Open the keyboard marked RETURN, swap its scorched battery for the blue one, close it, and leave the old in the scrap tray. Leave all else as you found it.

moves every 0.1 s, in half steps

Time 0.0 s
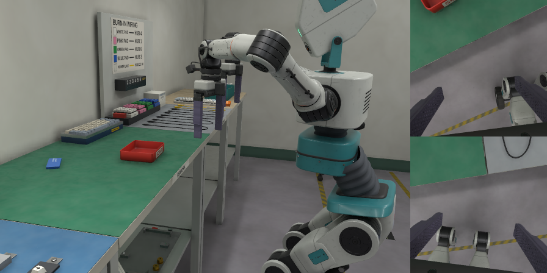C515 R526565638500600500549500587128e586524675 L503573540500600500549500587128e536504473

hold
B501500502
B504500508
B507500517
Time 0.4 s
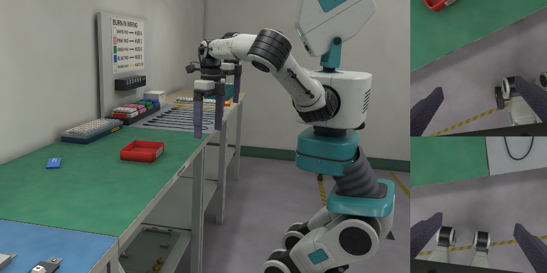C515 R524565637500600500548500588128e584524675 L502573539500600500548500588128e536504472

B511500525
R499500498 B514500533
L499500498 B517501541
B520501548
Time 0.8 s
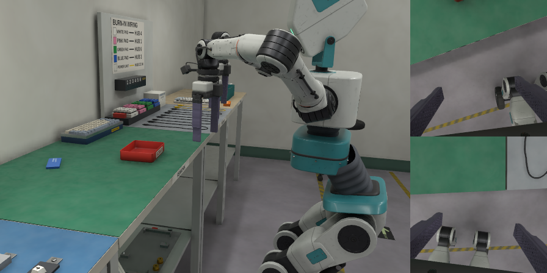C515 R511565628500600500538500593128e568524673 L500573528500600500537500593128e541504467

R499500498 B523501554
B526501559
B528502564
B530502569
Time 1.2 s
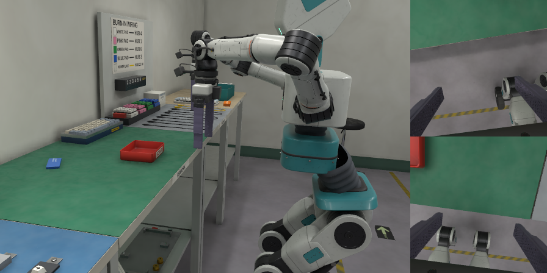C515 R490565610500600500519500598128e539524666 L499573510500600500519500598128e550505458

R499500498 L502500499 B531502574
L502500499 B532502577
B533503578
B534503579
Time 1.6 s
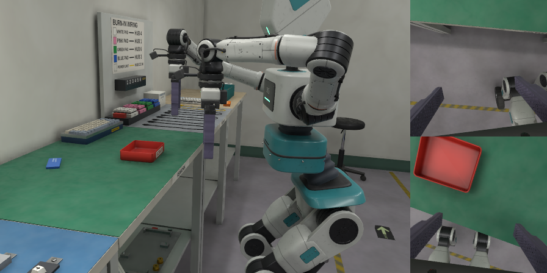C515 R470565582500600500495500600128e505524648 L503573488500600500495500600128e565505449

B534503580
B534502580
B534502578
B533502576
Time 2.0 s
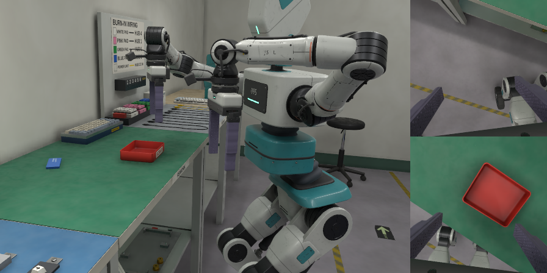C515 R456565550500600500471500596128e474524622 L512573466500600500471500596128e581505444

B531502573
B529502569
B527502564
B525502559
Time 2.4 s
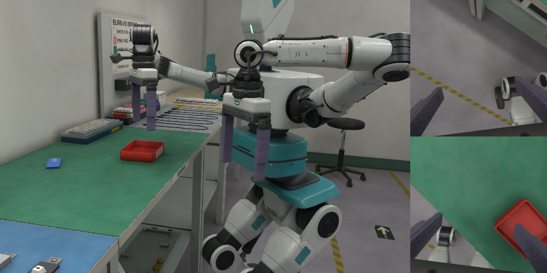C515 R452565520500600500451500587128e453524594 L523573450500600500451500587128e597505443

B523501553
L500500500 B520501547
B517500540
L500500500 B514500532
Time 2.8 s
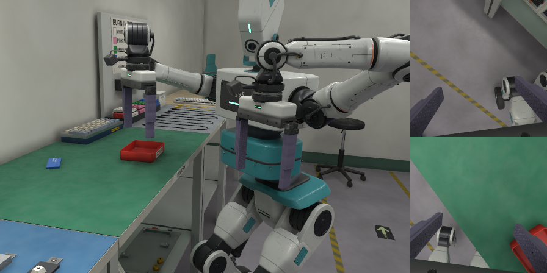C515 R452565501500600500440500580128e443524572 L533573441500600500439500580128e607505444

R499500503 L498500501 B510500524
B507500516
R499500503 B503500508
L498500501
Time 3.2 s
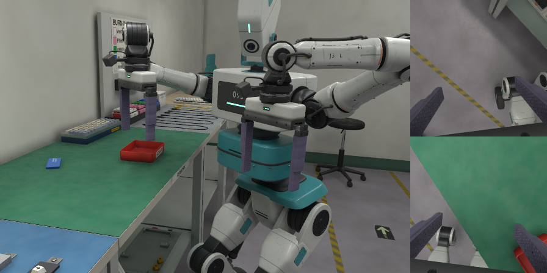C515 R453565495500600500436500577128e439524564 L536573439500600500436500577128e611504445

hold
hold
hold
R493500513500508500500e495488516
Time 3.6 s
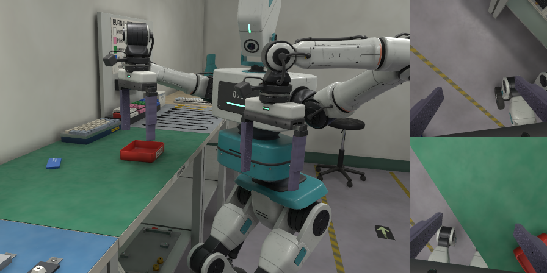C515 R453565496500600500437500578128e439524565 L535573439500600500436500577128e610504445

R484500529500518500500e489480538
R475500546500528500500e484476554
R468500558500536500500e484470570
R460500572500544500500e483472587
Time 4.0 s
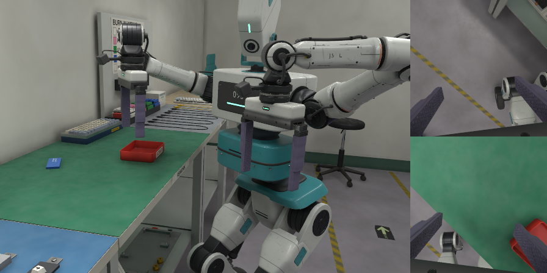C515 R446565507499600500458500591128e436518576 L535573439500600500436500577128e610504445

R453502585499550498500e482490592
R450502589501552497500
R450502589502552499500
R450502589502552499500
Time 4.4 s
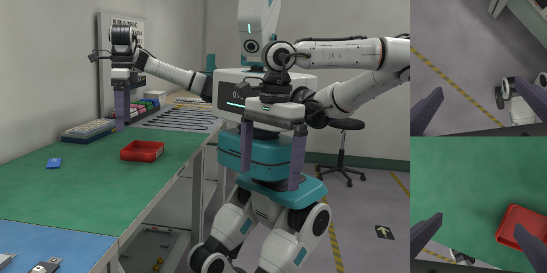C515 R435565527500600499497501600128e433518597 L535573439500600500436500577128e610504445

R450502589502552499500
R450502589502552499500
R450502589501552502500e509512579
R450502589501552502500e513510575
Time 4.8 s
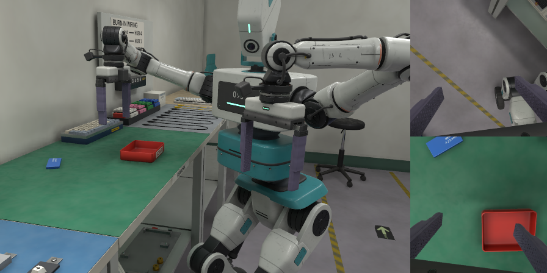C515 R424566547500600499537501593128e433522616 L535573439500600500436500577128e610504445

R450502589502552499500
R449502587502552499500
R449502587502552499500
R450502589501552502500
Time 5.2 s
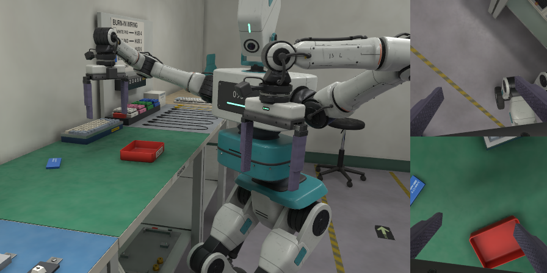C515 R414566564501600499568500574128e437526630 L535573439500600500436500577128e610504445

R450502589501552502500
R450502589502552499500
R449502587502552499500
R450502589501552502500
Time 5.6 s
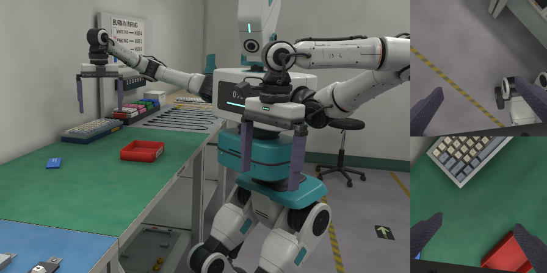C515 R401567586501600499593500536128e441531640 L535573439500600500436500577128e610504445

R452502588501552502500e518506529
R453502585503552501500e517498523
R453500580503550501500e514500517
R460502569501546502500e509502513
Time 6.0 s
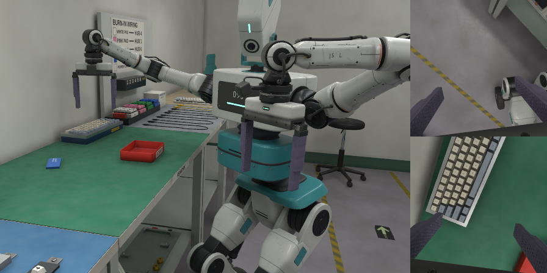C515 R391567605501600499600499496128e445532645 L535573439500600500436500577128e610504445

R468502554501538502500e507500508
R477500538501530502500
R486500524503522501500
R493500513
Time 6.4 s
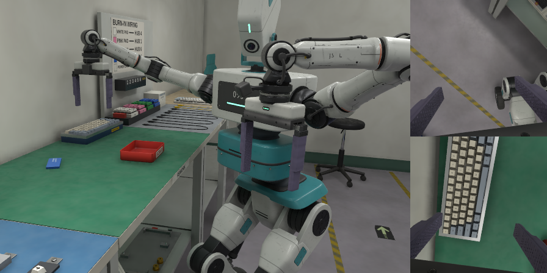C515 R386568613500600500597500476128e445532646 L535573439500600500436500577128e610504445

R497500504500502500500
hold
hold
R495514516
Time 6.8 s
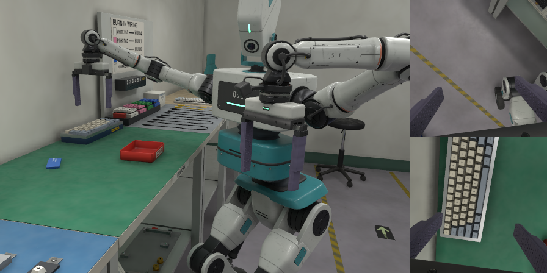C515 R386568613500600500597500475128e445532646 L535573439500600500436500577128e610504445

R488528536501500502500
R484542550
R484552554
R485558552
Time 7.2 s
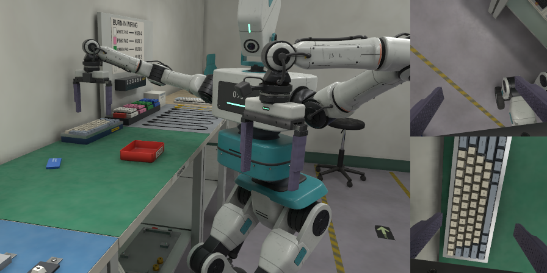C515 R383576623500600500597500475128e448536650 L535573439500600500436500577128e610504445

R485558544500502500500
R491552530
R495546516
R497540506
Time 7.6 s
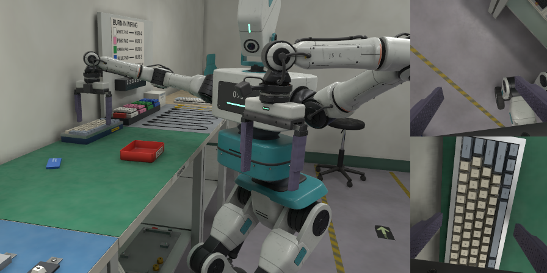C515 R381589630500600500597500474128e450540653 L535573439500600500436500577128e610504445

R498534501
R502526499
R502516499
hold
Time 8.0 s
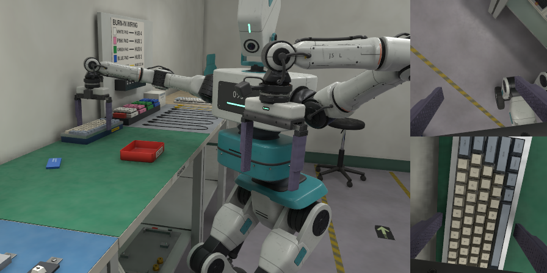C515 R381594630500600500597500475128e451541654 L535573439500600500436500577128e610504445

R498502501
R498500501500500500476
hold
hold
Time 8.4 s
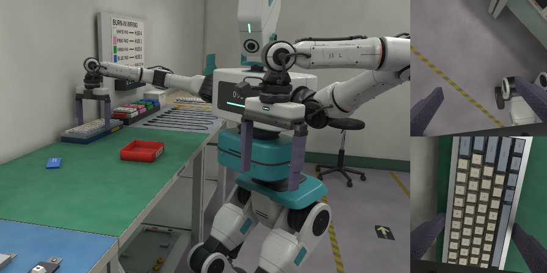C515 R381595630500600500597500475115e451541654 L535573439500600500436500577128e610504445

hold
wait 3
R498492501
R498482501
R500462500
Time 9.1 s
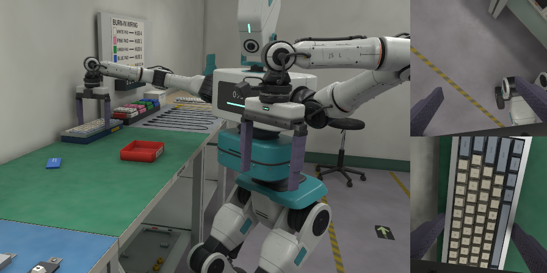C515 R381593630500600500597500474115e451541654 L535573439500600500436500577128e610504445

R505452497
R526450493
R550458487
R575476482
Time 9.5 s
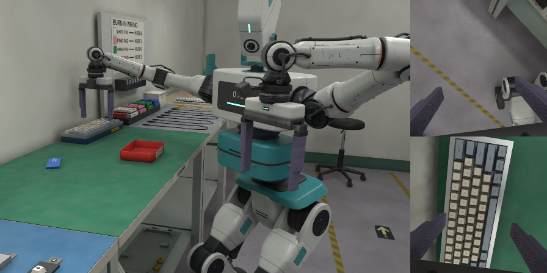C515 R386582629499600500597501474110e452541655 L535573439500600500436500577128e610504445

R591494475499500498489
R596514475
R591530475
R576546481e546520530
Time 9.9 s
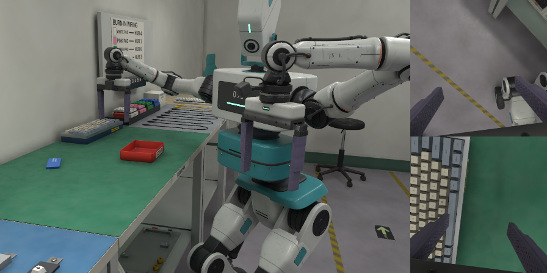C515 R406584623498600500597502474104e462549663 L535573439500600500436500577128e610504445

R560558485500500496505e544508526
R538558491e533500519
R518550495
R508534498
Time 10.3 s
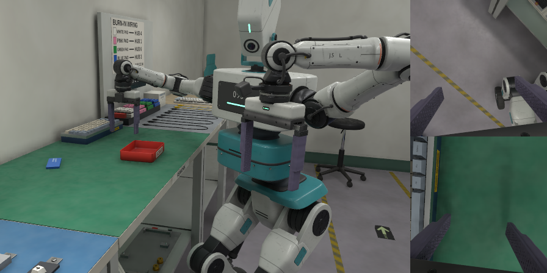C515 R415596621500600501597500474099e470550668 L535573439500600500436500577128e610504445

hold
R500502500
hold
R500494500500500500529
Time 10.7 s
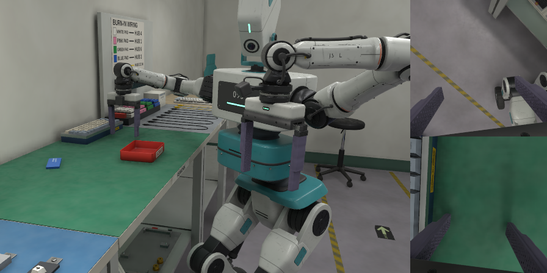C515 R416598621500600500597500474099e471550668 L535573439500600500436500577128e610504445

R502478499
R498462501
R489452504e482484492
R470448507
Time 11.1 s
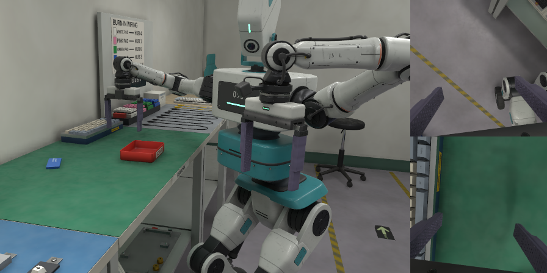C515 R414591622500600500597500474128e469549667 L535573439500600500436500577128e610504445

R446452514
R426460520
R415478524
R412494523
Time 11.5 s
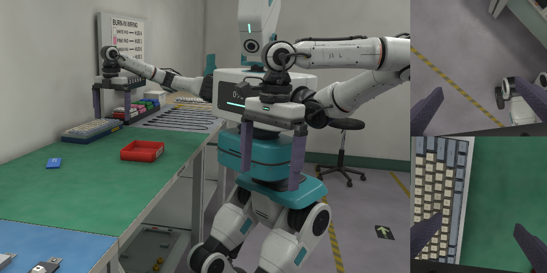C515 R399582625501600500597499474128e458544661 L535573439500600500436500577128e610504445

R417508523
R429520520
R445528516
R461532512
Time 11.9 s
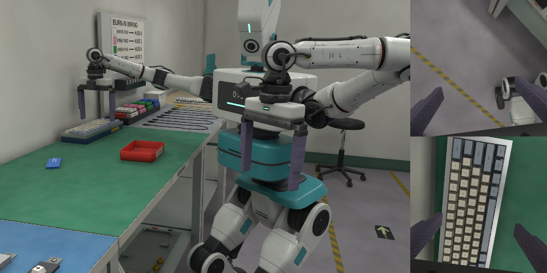C515 R384585629501600500597499474128e451541654 L535573439500600500436500577128e610504445

R479528507
R492520502
R498510501
hold
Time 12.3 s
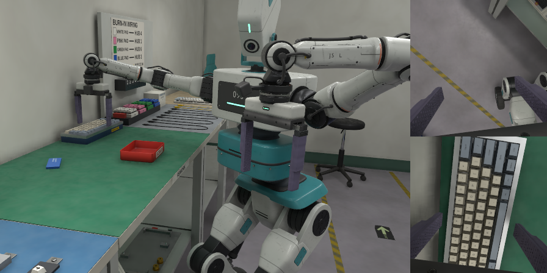C515 R381590630500600500597500474128e450542653 L535573439500600500436500577128e610504445

hold
R498512501500498500500
R498522501
R500522500
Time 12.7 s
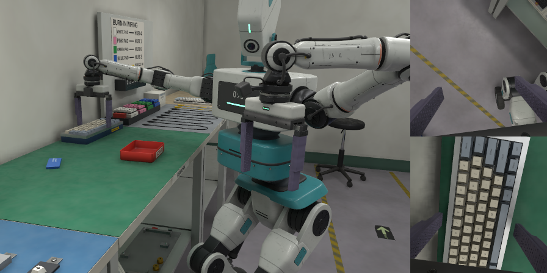C515 R381592630500600500597500475128e450542653 L535573439500600500436500577128e610504445

R500516500
hold
R500502500
R502500499498500501476
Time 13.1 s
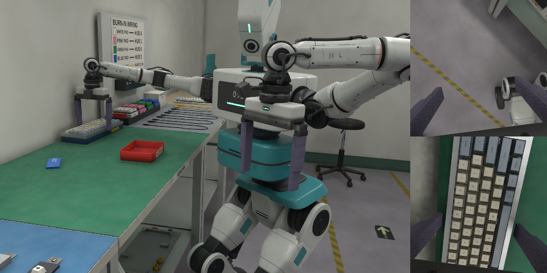C515 R381595630500600500597500475128e451542654 L535573439500600500436500577128e610504445

hold
R500500500
hold
hold
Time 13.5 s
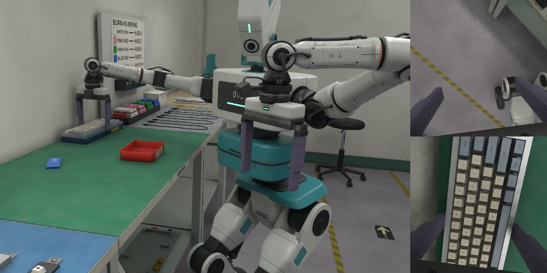C515 R381595630500600500597500475115e451542654 L535573439500600500436500577128e610504445

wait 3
R500492500
R500482500
R500462500
R504450498
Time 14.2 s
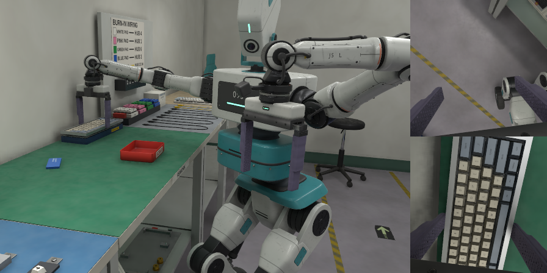C515 R381591630500600499597500475115e450542654 L535573439500600500436500577128e610504445

R524450494
R550456487
R575472482
R591492478
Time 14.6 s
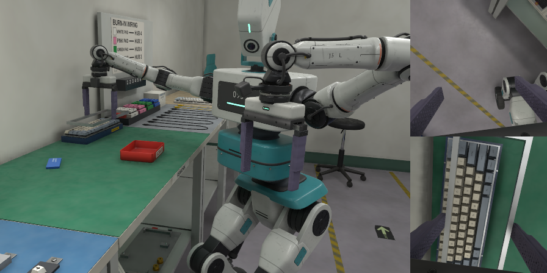C515 R391582628499600500597501475115e455543658 L535573439500600500436500577128e610504445

R597512477
R592528477e551524536 Le500500500
R577544478e545524528
R558554482e539516522
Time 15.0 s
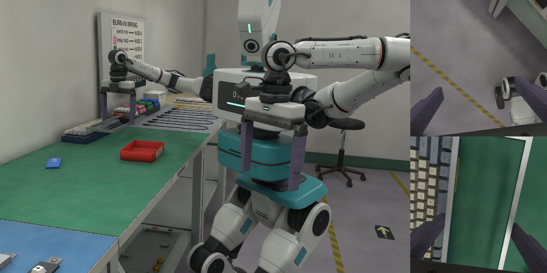C515 R410587623498600500597501475115e466547666 L535573439500600500436500577128e610504445

R538556491e532510517
R520550496e522506511
R508538498e512506505
R502524499
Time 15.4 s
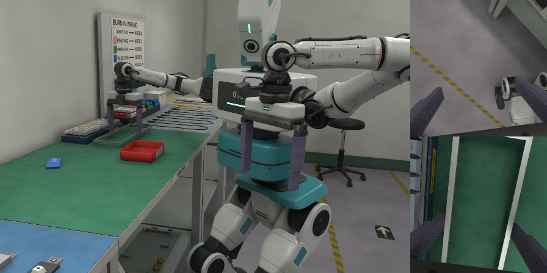C515 R416598621500600500597500475115e472549669 L535573439500600500436500577128e610504445

R500514500
R500510500
hold
hold
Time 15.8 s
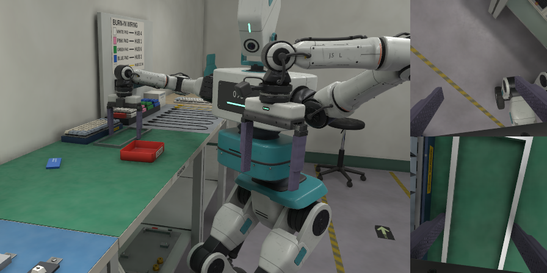C515 R416601621500600500597500475115e472549669 L535573439500600500436500577128e610504445

R500500500500500500514
hold
hold
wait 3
R500498500
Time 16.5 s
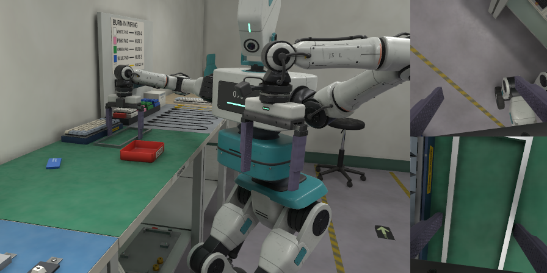C515 R416601621500600500597500475128e472549669 L535573439500600500436500577128e610504445

R500480500
R498460501500500500478
R490446503
R476440506
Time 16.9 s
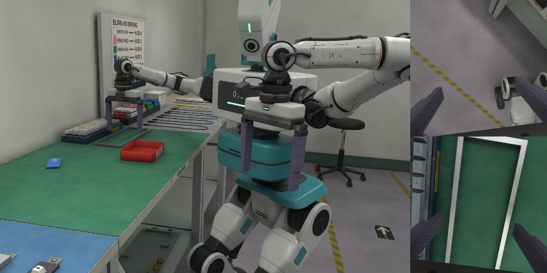C515 R415593622500600499597500475114e470548668 L535573439500600500436500577128e610504445

R454444511
R432452517
R418468522
R414484522
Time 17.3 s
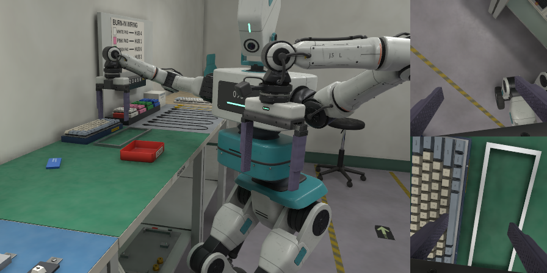C515 R401582625500600499597499475106e460544662 L535573439500600500436500577128e610504445

R417498523
R425510521
R438520516
R454526511
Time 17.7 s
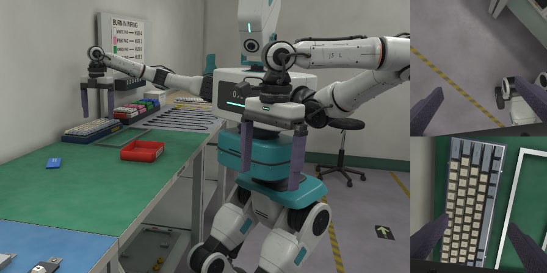C515 R385584629501600499597499475106e451541654 L535573439500600500436500577128e610504445

R473526508
R489522504
R496512502
R498502501
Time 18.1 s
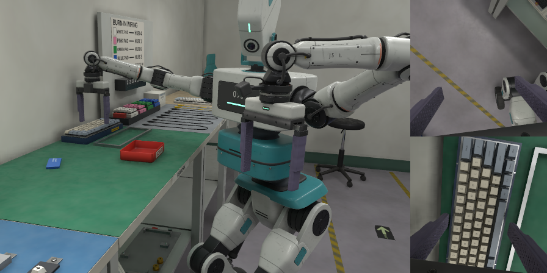C515 R381588630500600499597500475106e450541653 L535573439500600500436500577128e610504445

hold
hold
R500516500
R500530500
R500528500
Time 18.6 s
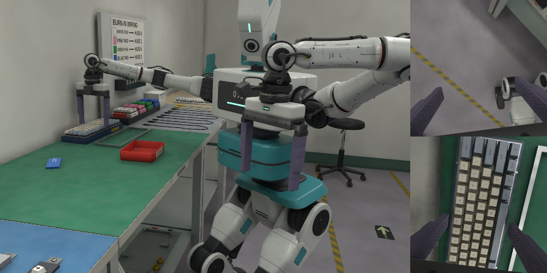C515 R381591630500600500597500475106e450542654 L535573439500600500436500577128e610504445

R500516500
R500508500
hold
hold
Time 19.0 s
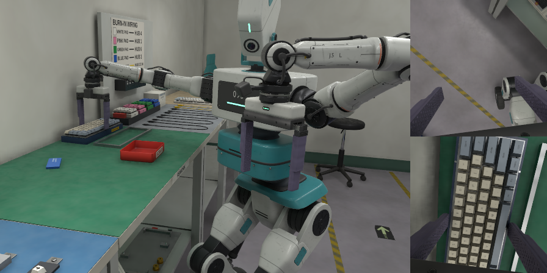C515 R381594630500600500597500475106e451542654 L535573439500600500436500577128e610504445

R500498500500500500477
hold
hold
hold
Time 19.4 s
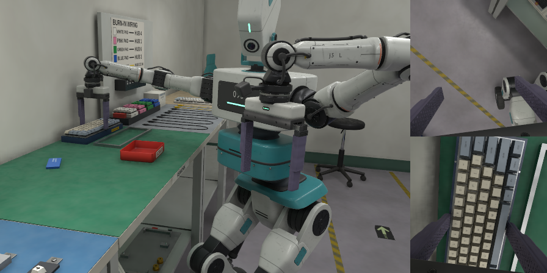C515 R381593630500600500597500475094e451542654 L535573439500600500436500577128e610504445

hold
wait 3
R500488500
R503476501
R519472494
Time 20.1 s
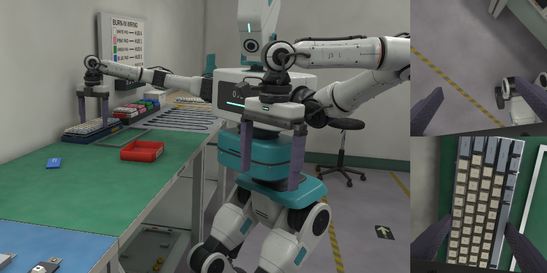C515 R381591630500600500597500475094e451542654 L535573439500600500436500577128e610504445

R540474490
R559482484
R574490480
R582496478e543516533
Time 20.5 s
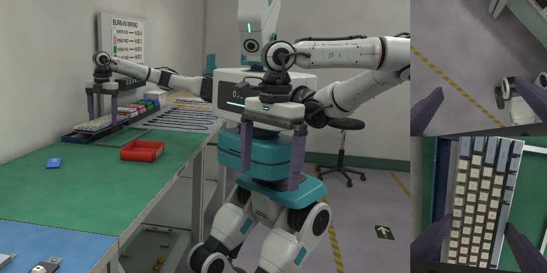C515 R393588627499600500597501475094e458543660 L535573439500600500436500577128e610504445

R586500478e541520530 Le500504500
R580506479e542518527
R570510482e538510523
R554518486e529510516
